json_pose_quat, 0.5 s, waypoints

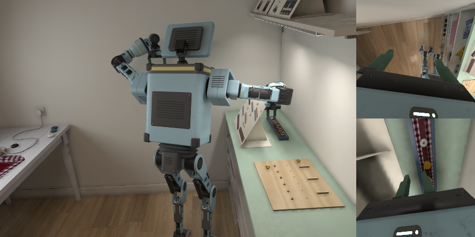R 427 -475 877, 0 0 -100, 37 -93 0, 31. L 379 338 1249, 0 0 -100, 0 -100 0, 110. Base. Camera -1458 -689 1670, 83 41 -37, 40 -91 -10
{"right": {"position": [0.427, -0.475, 0.877], "rotation": [0.000, -0.982, -0.189, 0.002], "gripper": 0.031}, "left": {"position": [0.379, 0.338, 1.249], "rotation": [0.002, -1.000, 0.000, -0.002], "gripper": 0.110}, "base": [0.000, 0.000, 0.000]}

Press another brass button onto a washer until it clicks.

{"right": {"position": [0.419, -0.467, 0.877], "rotation": [0.001, -0.983, -0.182, 0.002]}, "left": {"position": [0.379, 0.337, 1.249], "rotation": [0.000, -1.000, -0.001, 0.000]}}
